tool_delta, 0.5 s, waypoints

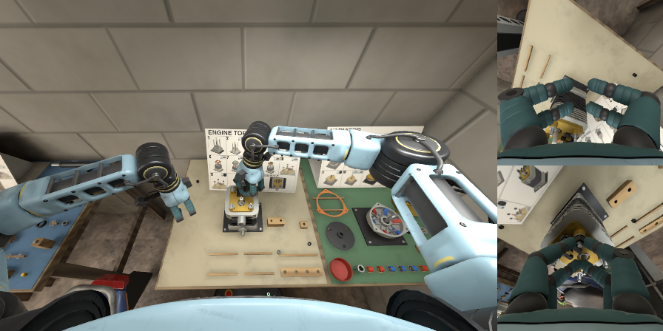R -4 507 291, -12 99 -12, 73 0 -68, 7, tips 19 -12 130, 19 11 131, -19 5 128, -19 -6 128. L -205 501 228, 0 100 0, -51 0 86, 16, tips 19 16 109, 19 -16 109, -19 -16 109, -19 16 109. Base. Head 0 52. Camera 1526, 0 79 62, 100 0 0

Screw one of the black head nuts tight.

R510485498521500625493t500523487i500465476m500472480r500528480 L500500500500500500499t500500500i500501500m500500500r500500500 B500500500
